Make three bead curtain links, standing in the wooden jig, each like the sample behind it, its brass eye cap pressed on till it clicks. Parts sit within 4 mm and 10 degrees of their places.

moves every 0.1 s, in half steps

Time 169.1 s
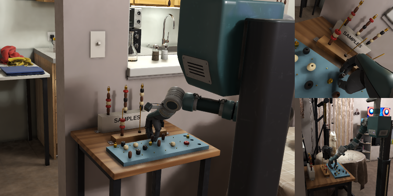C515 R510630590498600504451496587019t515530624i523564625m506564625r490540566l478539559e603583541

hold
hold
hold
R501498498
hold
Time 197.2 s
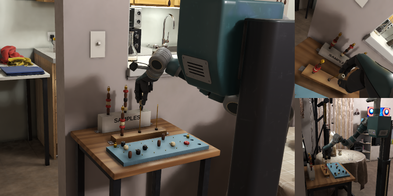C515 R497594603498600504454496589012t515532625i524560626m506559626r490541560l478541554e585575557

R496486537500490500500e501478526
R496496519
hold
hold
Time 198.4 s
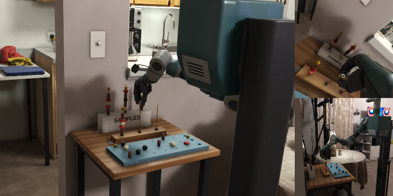C515 R496599609498600504450496587012t515532625i524560626m506559626r490541559l478541554e585574558

R500512500
R500512497
hold
hold
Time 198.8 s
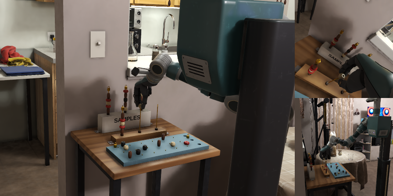C515 R496601609498600504450496587012t514532625i524559626m506559626r490541559l478541553e585575558

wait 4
R500498497
hold
Rt501507498
R500498497
R500502497
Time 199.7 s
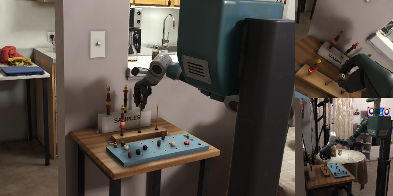C515 R496601609498600504450496587012t514532625i524559626m506559626r490541559l478541553e585575558

R500522497
R500546497
R500568497
R501578498
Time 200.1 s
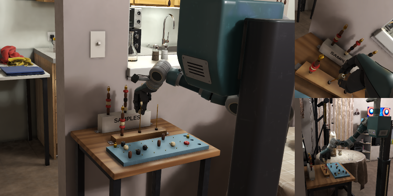C515 R496610609498600504450496587012t514531625i524559626m506559626r490541559l478541553e586577555

R500572497
R500556497
R500530497
hold
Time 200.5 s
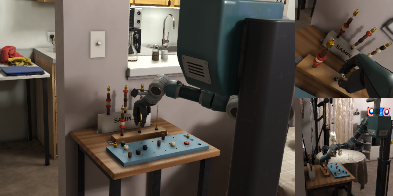C515 R496622609498600503450496587012t514531625i524559626m506559626r490541559l478541553e586579552

R500498497
hold
Rt501506499i500497499
Rt500502500i500499500m500499500
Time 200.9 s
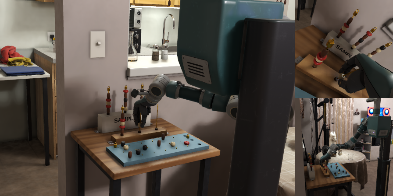C515 R496622609498600504450496587012t514531625i524559626m506559626r490541559l478541553e586579552

Rt500499500i500501500m500501500
Rt500499500i500502500m500502500
Rt500498500i500502500m500502500
Rt500498500i500503500m500503500
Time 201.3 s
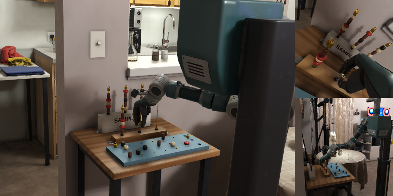C515 R496622609498600504450496587016t514529625i524561626m506561626r490541559l478541553e586579552

Rt500495500i499506500m500506500r500500501l500500501
Ri499507500m500507500r500499504l500500502
Rt501498500r500499505
Ri500502500r500499505l500500502
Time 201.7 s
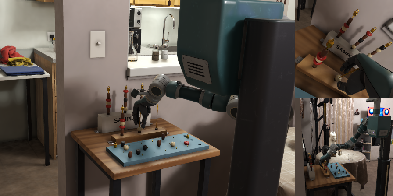C515 R496622609498600504450496587028t514525625i523568626m506568626r490540562l478541555e586579552

Rr500500502
Rm500500499r500500502l500500502
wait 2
R500496497l501499502
R500480497
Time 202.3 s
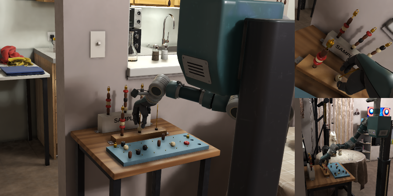C515 R496622609498600504450496587028t515525625i523569626m506569625r490540566l478540558e586579552

R500460497e503488517
R500436497
R504422501
R515432506
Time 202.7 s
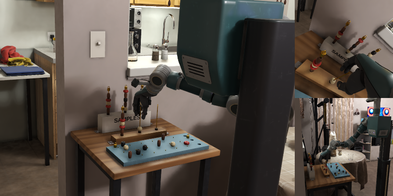C515 R496610609497600504450495587028t515525625i523569626m506569625r490540566l479540559e587576555

R528458505
R539484486
R543502464
R552526451
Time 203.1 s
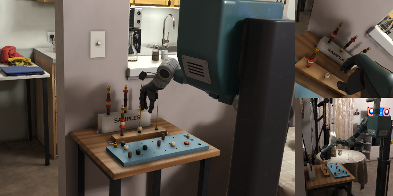C515 R504605607498600504450496587028t515525625i523569626m506569625r490540566l479540559e594576555

R559546451
R564558457
R559560466
R543552477e547500475
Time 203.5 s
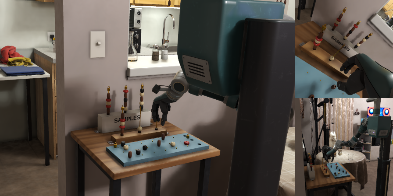C515 R517616598497600504450496587028t515525625i523569626m506569625r490540566l479540559e609579546

R525538486e529498486
R510520493
hold
R500500497
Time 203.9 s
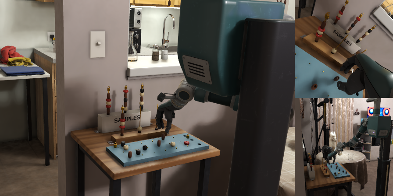C515 R521622597497600504450496587028t515525625i523569626m506569625r490540566l479540559e613579544

hold
R500502497t500504499i500496499m500498500
R500512497m500496500
R500526497t500501500i500499500m500499501
R500532497t501504499i500499500m500500499r500500499l500500499
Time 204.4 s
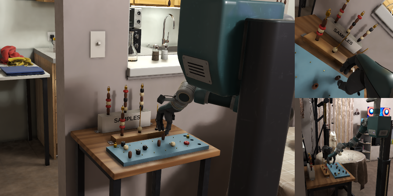C515 R521625597498600503450496587022t515528624i523566625m506566625r490540566l479540559e612579543

R498530499t500501500m500498500r499500500l500499500
R498524499t500503500
R500520497t500503500i500498500m500497500r500500498l500500498
R500512497t500499500i500499500m500499500r501500500l500500501
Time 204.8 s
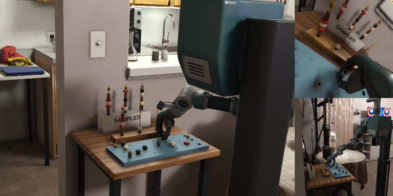C515 R521631597498600503450496587018t515531624i523564625m506564625r490540565l479539559e612580541

R500504497501502498500r500500501
hold
hold
R500498497t500502500i500498500m500498500
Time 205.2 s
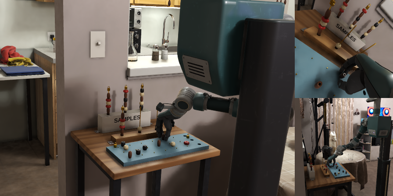C515 R521631597498600504451496587019t515529624i523564625m506564625r490540566l478539560e611581541

Rt500504500i500496500m500495500
Ri500496500
Rt500504500i500496500m500495500
Rt500503500i500496500m500495500
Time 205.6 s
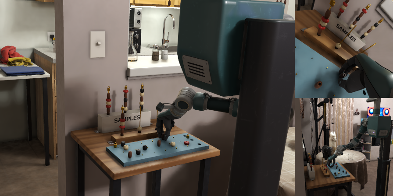C515 R521631597498600504451496587009t515534624i524559625m506558625r490540566l478539560e611581541

Rt500503500i500495500m500495500
Rt500501500i500499500m500499500
Rt500505499i500499499m500499499r500500499l501500498
R500498497t501506498i499498499r500500497l501500497
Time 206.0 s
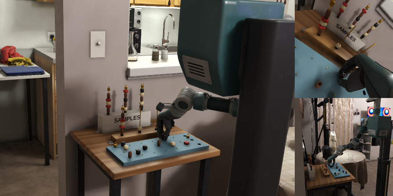C515 R521631597498600504451496587007t515535624i524558625m507556625r490540566l479539559e611581541

R500488497t501507498i499496499m500497499
R500474497r500500497l501500497
R493454500r500500497
R483436503t501503499l500501498
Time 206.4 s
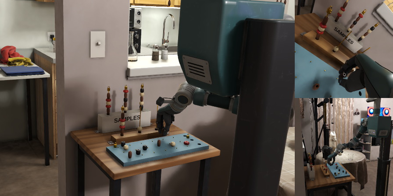C515 R520624597498600504451496587006t515535624i524558626m507556625r490540562l479539556e611580542

R465422512500498500500r500501498
R448414517e453486545
R440410519t501505499i500497499m500499499r500501500e440484550
R439412520e434482549
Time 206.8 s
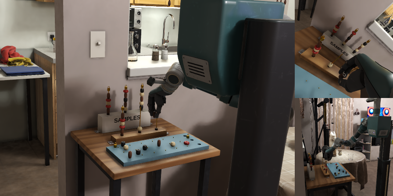C515 R509606601498600504450496587006t515535624i524557626m507555625r490541561l479540555e602578551

R439418523
R441428524
R451454524
R462478522
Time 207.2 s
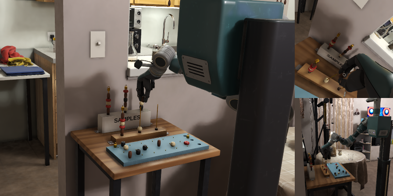C515 R498593607499600504450496587006t515535624i524557626m507556625r490541561l479540555e587573559

R479494512
R493498503
hold
hold
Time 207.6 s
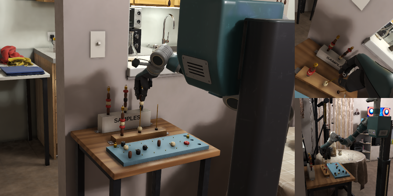C515 R496593608498600504450496587006t515535624i524557626m507556625r490541561l479540555e585572560

R500510497
R500522497
R500526497
R500522497
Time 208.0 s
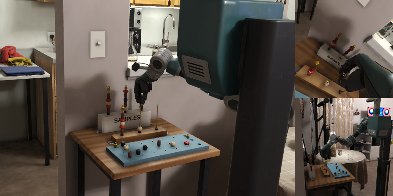C515 R496597609498600504450496586006t515535624i524557626m507556625r490541561l479540555e585574559

R500518500
R500514503
R500510500
R500510497
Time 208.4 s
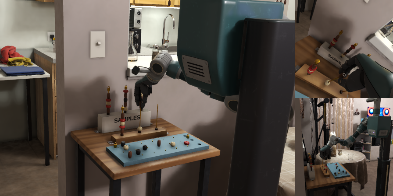C515 R496600609498600504450496586006t515535624i524557626m507556625r490541561l479540555e586574558

hold
R500502497
hold
hold
R500522497
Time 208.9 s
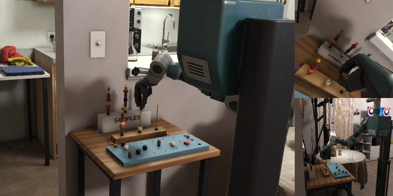C515 R496601609498600504450496587006t515535624i524557626m507556625r490541561l479540555e586575558

R500548497
R500568497
R500576497
R500570497
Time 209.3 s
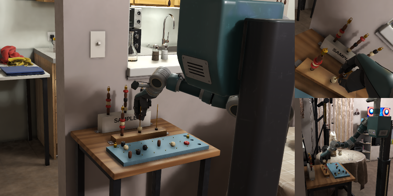C515 R496617609498600504450496587006t515535624i524557626m507556625r490541561l479540555e586578554

R500554497
R500530497
hold
R500498497m500499500
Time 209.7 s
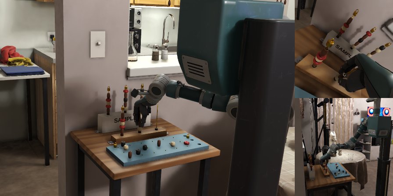C515 R496622609498600504450496586006t515535624i524557626m507556625r490541561l479540555e586579552

hold
hold
Rt501503499m500499500
Rt500501500i500499500m500499500
Rt500499500i500501500m500501500
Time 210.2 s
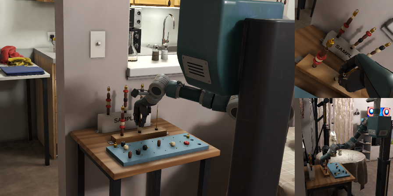C515 R496622609498600504450496586007t515534624i525558626m507556626r490541561l479540555e586579552

Rt500499500i500501500m500502500
Rt500498500i500502500m500503500
Rt500497500i500503500m500503500
Rt500495500i500506500m500507500r500500501l500500501
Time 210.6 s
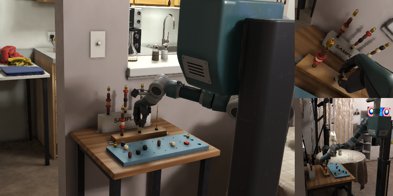C515 R496622609498600504450496586013t515532624i525561626m507559626r490541561l479540555e586579552

Rt500495500i499507500m500508500r500500502l500500502
Rr500499503
Rr500500502l500500502
Rr500500502
Rr500500502l500500502
Rr500500502
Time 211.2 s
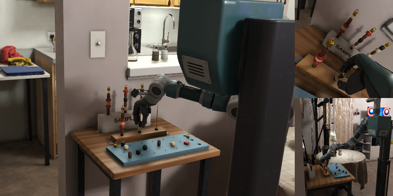C515 R496622609498600504450496586024t515527624i524567626m507567626r490540565l478540558e586579552

hold
R500496497l501499501
R500476497
R500452497e504486518
R500422497
